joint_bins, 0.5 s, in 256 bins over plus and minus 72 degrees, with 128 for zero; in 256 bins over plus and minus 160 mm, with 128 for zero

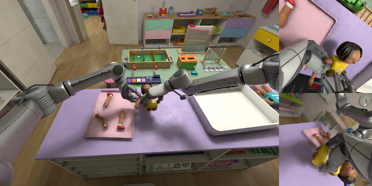R joints 78 56 -111 95 -10 28 64, 574 -89 837, 9 24 -97, -17 96 22, 66, tips 11 5 134, 24 87 135, 6 87 135, -11 47 61. L joints 61 33 -60 86 98 -76 122, 613 -31 849, -42 -84 -34, -11 -32 94, 18, tips 16 -35 133, 26 -70 135, 7 -68 134, -11 -46 60. Torso joints 691. Base. Head -3 46. Camera 138 -5 1390, 69 -4 -72, -5 -100 0

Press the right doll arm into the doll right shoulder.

127 129 128 128 128 129 127 126 129 128 128 128 126 128 128 127 128 128 128 128 126 131 128 134 126 131 134 9 134 127 128 128 128 128 128 128 128 128 128 128 128 128 128 128 128 128
